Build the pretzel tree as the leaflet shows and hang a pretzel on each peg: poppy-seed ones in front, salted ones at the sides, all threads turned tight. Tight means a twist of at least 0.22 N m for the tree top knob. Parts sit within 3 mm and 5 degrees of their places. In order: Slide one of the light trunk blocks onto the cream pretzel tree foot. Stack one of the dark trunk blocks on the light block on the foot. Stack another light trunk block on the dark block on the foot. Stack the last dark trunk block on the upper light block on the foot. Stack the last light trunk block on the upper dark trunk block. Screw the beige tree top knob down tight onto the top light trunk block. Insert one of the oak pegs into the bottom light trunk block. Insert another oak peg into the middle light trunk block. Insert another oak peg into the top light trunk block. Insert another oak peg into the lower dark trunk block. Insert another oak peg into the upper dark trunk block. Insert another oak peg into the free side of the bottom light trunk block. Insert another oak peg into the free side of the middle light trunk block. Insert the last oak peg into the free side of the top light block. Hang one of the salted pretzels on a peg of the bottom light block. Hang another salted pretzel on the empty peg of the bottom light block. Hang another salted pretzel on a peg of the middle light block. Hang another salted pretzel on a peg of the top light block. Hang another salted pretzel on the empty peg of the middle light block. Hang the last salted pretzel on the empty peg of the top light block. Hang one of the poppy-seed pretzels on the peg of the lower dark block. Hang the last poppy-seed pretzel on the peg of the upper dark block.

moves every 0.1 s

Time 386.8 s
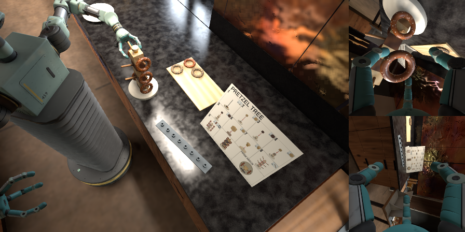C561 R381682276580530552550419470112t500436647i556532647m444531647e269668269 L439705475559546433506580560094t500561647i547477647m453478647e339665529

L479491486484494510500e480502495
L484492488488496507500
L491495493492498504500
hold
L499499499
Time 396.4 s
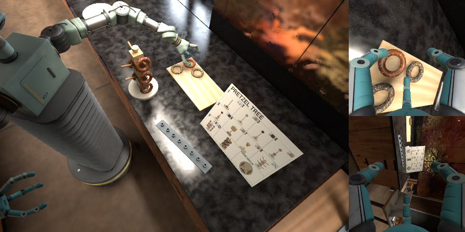C561 R382682276580530552550419470112t500436647i556532647m444531647e269668270 L530729493564577505577436506090t500555647i545474647m455474647e427662502

L504516500500500499500
L502514501
L501511500
L499508500
L499506500
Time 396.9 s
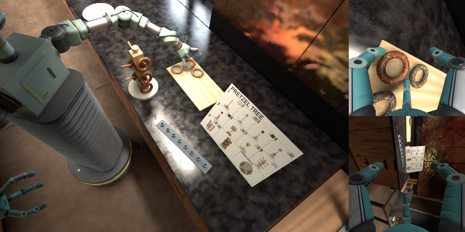C561 R382682276580530552550419470112t500436647i556532647m444531647e268668270 L532736493564577505576436506104t500560646i552470646m448470646e429665500

hold
hold
hold
Li492504500m510505500
Li485508500m514508500
hold
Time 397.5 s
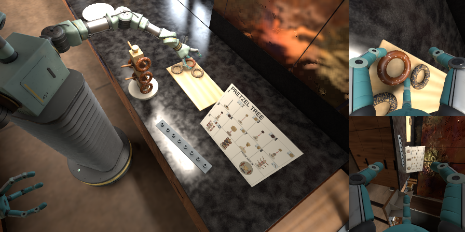C561 R382682276580530552550419470112t500436647i556532647m444531647e268668270 L532737493564577505576436506097t500560646i549473646m452474646e429666499

Li483509499m517508499
Li482507499m519506499
Li483504499m518505499
Li483502499m517503499
hold
hold
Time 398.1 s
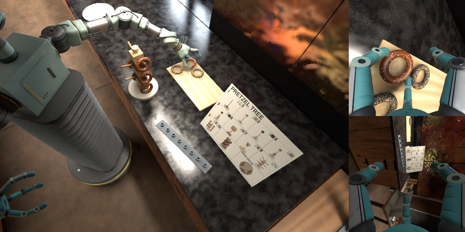C561 R382682276580530552550419470112t500436647i556532647m444531647e268668270 L532737493564577505576436506092t500560646i546478647m454478647e429666499

L498494500
L498489500
L497483500499499501500
L496480500498497502500
L492477499495495503500
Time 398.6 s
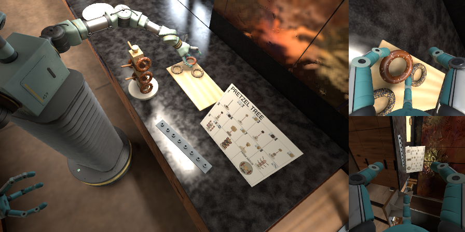C561 R382682276580530552550419470112t500436647i556532647m444531647e268668270 L531732493563577505577436508092t500560646i546478647m455478647e428664501

L488475497492492505500
L483474496489488507500
L479475495486484510500e496481506
L475477494483482511500
L473478494481480513500
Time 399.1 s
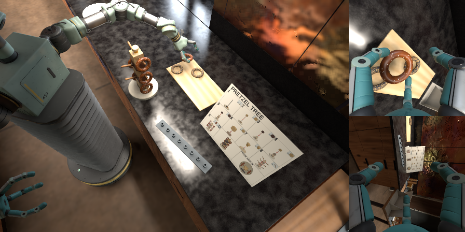C561 R382682276580530552550419470112t500436647i556532647m444531647e268668270 L524722491553585502579449534092t500560646i546478647m455478647e425656504

L471479494480479513500
L471479493480478514500
L469479494480478514500
L467478494480478514500
L463476495480479514500
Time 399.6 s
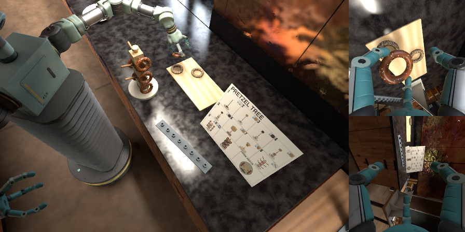C561 R382682276580530552550419470112t500436647i556532647m444531647e268668270 L510713488536592489568482571092t500560646i546478647m455478647e420652509

L459475495480479514500
L455472496480479514500
L451471496480478513500
L448470496480478514500
L447470496480478514500
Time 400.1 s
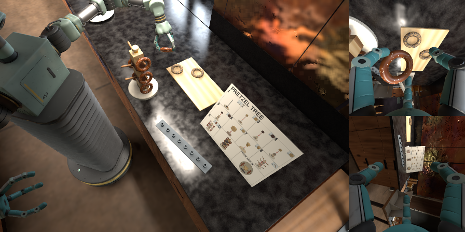C561 R382682276580530552550419470112t500436647i556532647m444531647e269668270 L489701485524592469539520590092t500560646i546478647m455478647e406651519

L446469496480479514500
L446469496480479514500
L445469496479479514500
L445470496479479514500
L445471495480479514500
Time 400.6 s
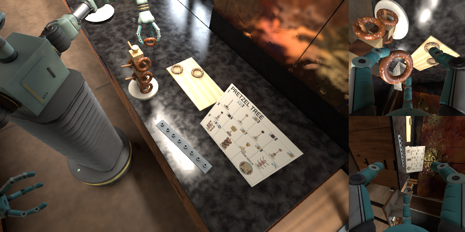C561 R382682276580530552550419470112t500436647i556532647m444531647e269668270 L464687482520583448500553585092t500560646i546478647m455478647e386655528

L446473493480479514500e455520510
L447477490480479514500e454524508
L449482486480480514500e454527505
L455488484483482513500e459526502
L461492483485484511500e462522500
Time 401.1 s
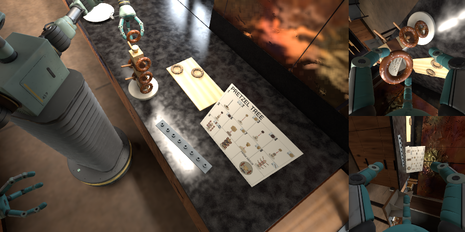C561 R382682276580530552550419470112t500436647i556532647m444531647e269668269 L441677476523569432462571559092t500560646i546478647m455478647e365666531

L470497484488488508500e471519498
L477499486490491506500
L486499491
L494500497498498502500
hold
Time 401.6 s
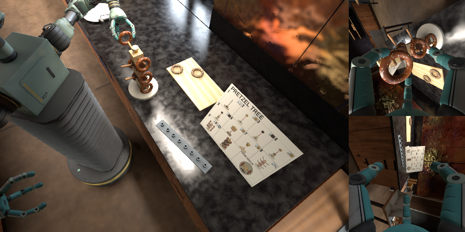C561 R381682276580530552550419470112t500436647i556532647m444531647e269667269 L432677471527562427449574544092t500560646i546478647m455478647e356672530

L500499500
hold
hold
hold
L500500497499499499500
L502502493498497499500
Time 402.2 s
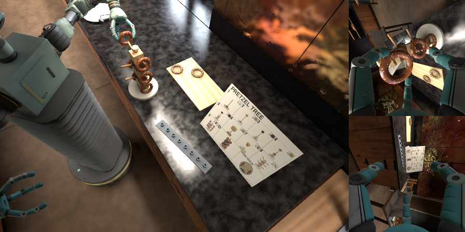C561 R382682276580530552550419470112t500436647i556532647m444531647e269667269 L432677470527562427449574543092t500560646i546478647m455478647e356672530

L505505489497495498500
L507506487497494498500
L507506486497495498500
L508506485498496499500
L508506485
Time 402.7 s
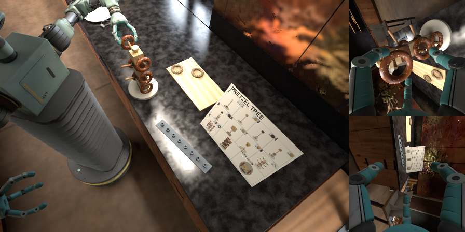C561 R381682276580530552550419470112t500436647i556532647m444531647e269667269 L435680464534558426447577536092t500560646i546478647m455478647e355674530

L508506485
L507506488
L505506491e506502500
L503505495
L500504498
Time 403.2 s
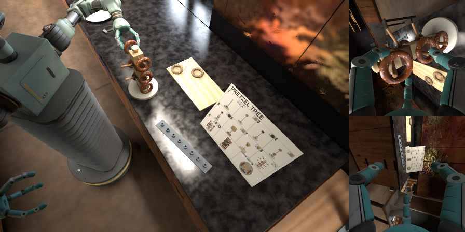C561 R382682276580530552550419470112t500436647i556532647m444531647e269667269 L439683459535558426447577536092t500560646i546478647m455478647e359674530

L499504500
L499503500
L499502500
hold
hold
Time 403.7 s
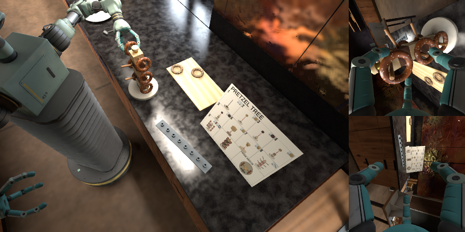C561 R382682276580530552550419470112t500436647i556532647m444531647e269667269 L439684459535558426447577536092t500560646i546478647m455478647e358674530

hold
Li492501500m508501500
Li500501500m500500501
Lt500502500i501499500m499499500
Lt500503500i502499500m498499500
Lt500505500i503498500m498498500
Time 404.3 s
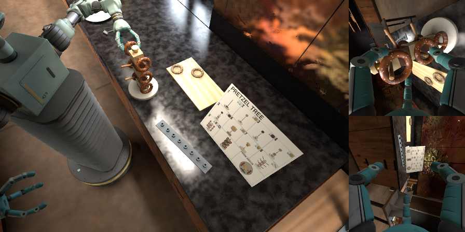C561 R382682276580530552550419470112t500436647i556532647m444531647e269667269 L439684459535558426447577536096t500562646i548477647m452477647e358674530

Lt500507500i508494500m491494500
Lt500503500i508492500m492492499
Lt500499500i505494500
Lm498496499
Lt500498500
